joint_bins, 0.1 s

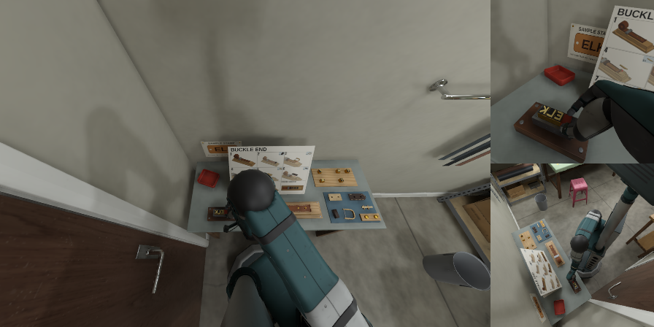R joints -91 61 130 -58 46, 17 449 62, -44 30 -85, 56 83 0, 8, tips 15 31 125, 16 64 126, 7 44 69. Torso joints 749. Base. Head 55 60. Camera -22 228 904, 29 41 -87, 82 -57 0

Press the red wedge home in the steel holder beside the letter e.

128 128 128 128 128 0 128 128 128 128 128 128 128 128 128 128 128 128 128 128 128
